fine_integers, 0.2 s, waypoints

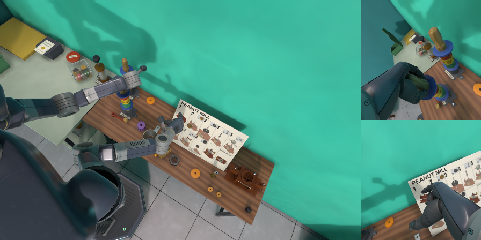R 561 -160 242, 48 60 -65, 78 -63 -1, 62, tips 15 -5 124, 15 99 126, 6 44 74, -10 40 66, -21 39 60. L 548 141 266, -1 0 -100, -12 -99 0, 25, tips 16 -27 124, 24 -66 125, 8 -67 125, -10 -40 61, -21 -40 55. Base. Camera 115 -370 1245, 41 14 -90, 50 -86 9
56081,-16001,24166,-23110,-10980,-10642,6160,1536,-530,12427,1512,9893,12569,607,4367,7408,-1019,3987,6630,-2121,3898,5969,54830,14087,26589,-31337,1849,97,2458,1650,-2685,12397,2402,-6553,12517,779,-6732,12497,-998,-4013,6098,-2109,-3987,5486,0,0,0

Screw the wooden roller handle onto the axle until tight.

56085,-15974,24168,-23119,-10986,-10639,6221,1530,-560,12454,1515,9887,12571,608,4330,7391,-1026,3979,6634,-2138,3904,5937,54780,14174,26609,-30844,5819,106,956,2002,-6762,10394,2046,-4360,11704,569,-4543,11502,-1001,-4067,5835,-2107,-4036,5328,1,-7,4
